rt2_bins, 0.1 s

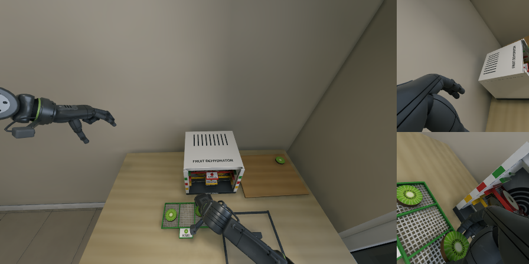R 369 -21 63, -1 -1 -100, 94 33 -1, 44, tips 13 8 105, 20 64 106, 5 64 106, -9 34 50, -18 34 46. L 482 297 422, 14 -15 -98, -68 70 -21, 77, tips 13 6 104, 20 -84 105, 5 -84 105, -8 -33 55, -18 -33 50. Base. Camera 136 -1 718, 74 -3 -67, -4 -100 0

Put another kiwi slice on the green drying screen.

0 128 137 121 128 127 129 167 127 129 127 128 128 128 128 127 127 128 128 128 128 128 128 128 128 128 128 128 128 12 128 128 128 128 128 128 128 128 128 128 128 128 128 128 128 128 128 128
